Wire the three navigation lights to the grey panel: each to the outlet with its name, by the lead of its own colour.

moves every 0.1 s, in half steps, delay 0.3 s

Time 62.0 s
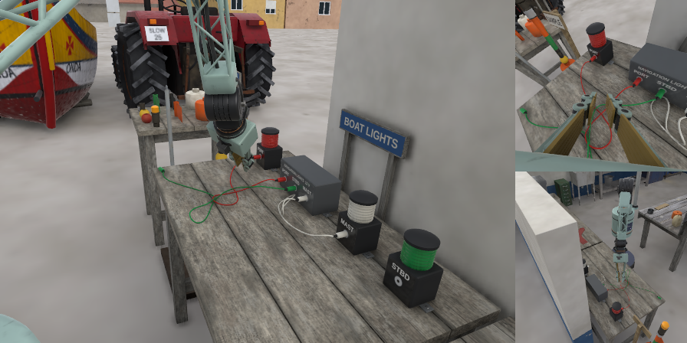C525 R486622527510575565584529454025e461451425

R421508536502460496500
R422512535501460494500
R424514534501460494500
R426514533500460493500
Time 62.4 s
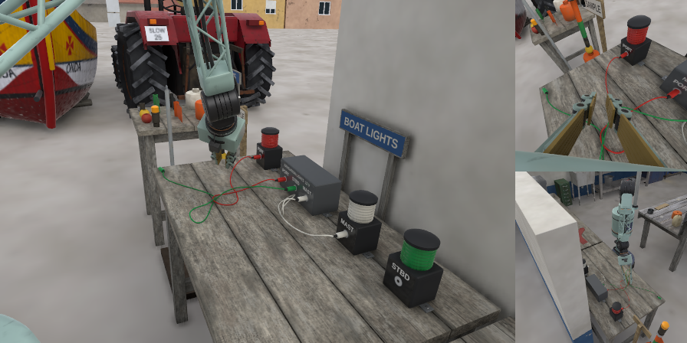C525 R469623534494575566594525479025e458454428

R425514531500460493500
R424514534501460490500
R429516533502460489500
R428514533502462489500
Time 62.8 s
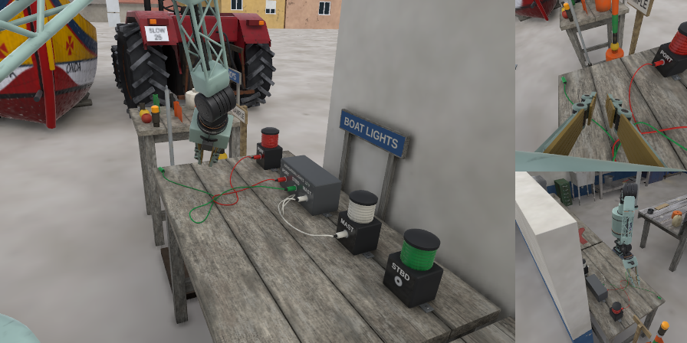C525 R453625541481576562598520506025e454458432

R429516531501464487500
R429518531500464486500
R427520532502466484500
R432524531504472488500
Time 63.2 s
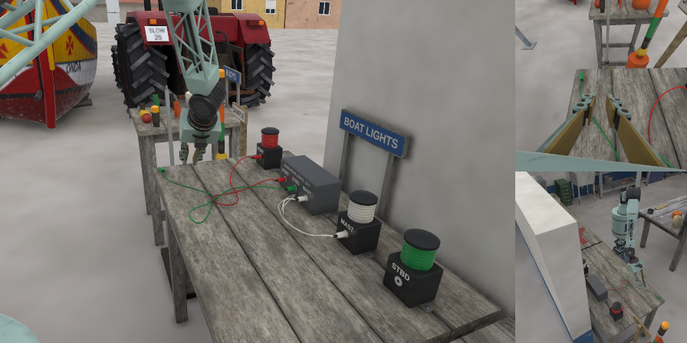C525 R436629548470579554593511536025e447466437

R437528528503478491500
R454524521502486496500
R470520513502492499500
R487514506
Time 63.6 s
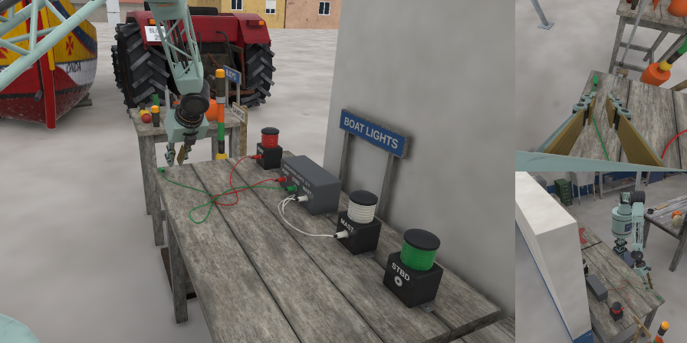C525 R422634554467582547583502556025e438473442

R496508505
R499504503
hold
hold
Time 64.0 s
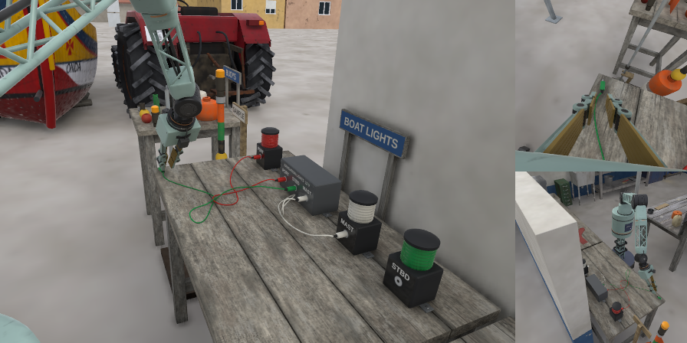C525 R416637557466582545580500560025e436477444

hold
R496502508
R488504518
R476510533500496500500
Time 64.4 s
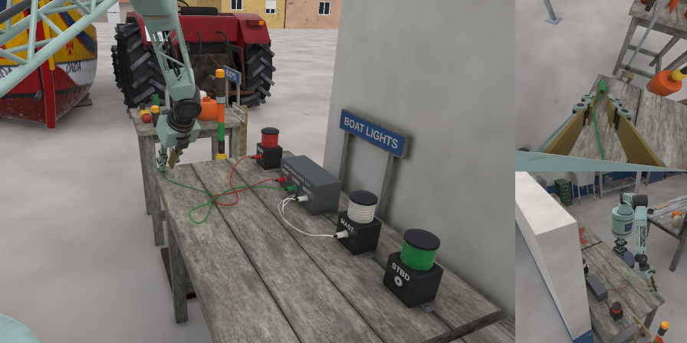C525 R416638557465582546580500560025e436477444

R468516543500494500500
R470522542
R478526529
R488522518503500501500
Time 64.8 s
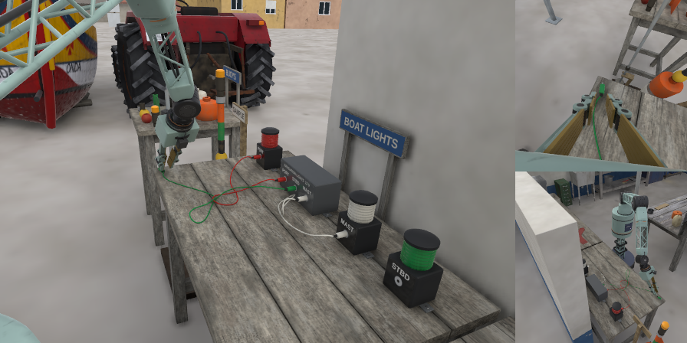C525 R414639560465582545579500561025e435481445

R495518511
R496512505
R499506503
hold
